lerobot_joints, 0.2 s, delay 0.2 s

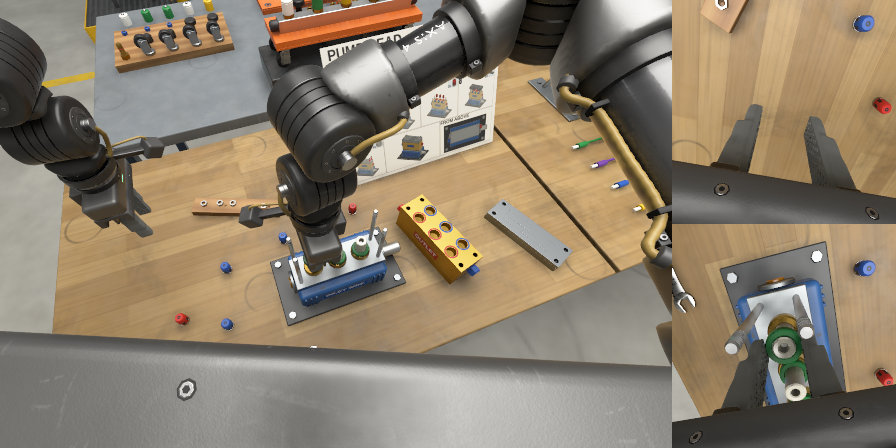R joints 102 -9 -107 116 -63 2 -79, 334 55 125, -3 9 -100, 92 39 1, 30. L joints 113 56 -123 133 -72 0 -83, 382 359 141, 0 0 -100, -92 -39 0, 39. Torso joints 741. Base. Head 3 60. Camera 115 3 619, 50 2 -87, 5 -100 0
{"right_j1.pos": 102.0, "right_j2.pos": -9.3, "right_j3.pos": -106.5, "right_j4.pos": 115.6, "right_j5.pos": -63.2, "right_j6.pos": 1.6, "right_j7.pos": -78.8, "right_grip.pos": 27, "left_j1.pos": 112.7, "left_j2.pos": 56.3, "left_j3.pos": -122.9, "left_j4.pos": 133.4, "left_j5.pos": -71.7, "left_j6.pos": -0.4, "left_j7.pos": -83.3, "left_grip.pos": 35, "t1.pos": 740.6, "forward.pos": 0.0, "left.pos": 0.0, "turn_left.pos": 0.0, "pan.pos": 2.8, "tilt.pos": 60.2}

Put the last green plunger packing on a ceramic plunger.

{"right_j1.pos": 100.1, "right_j2.pos": -9.8, "right_j3.pos": -108.2, "right_j4.pos": 114.6, "right_j5.pos": -62.7, "right_j6.pos": 0.0, "right_j7.pos": -79.8, "right_grip.pos": 0, "left_j1.pos": 112.7, "left_j2.pos": 56.2, "left_j3.pos": -122.9, "left_j4.pos": 133.2, "left_j5.pos": -71.7, "left_j6.pos": -0.2, "left_j7.pos": -83.5, "left_grip.pos": 35, "t1.pos": 739.9, "forward.pos": -0.1, "left.pos": 0.0, "turn_left.pos": 0.0, "pan.pos": 2.8, "tilt.pos": 60.2}
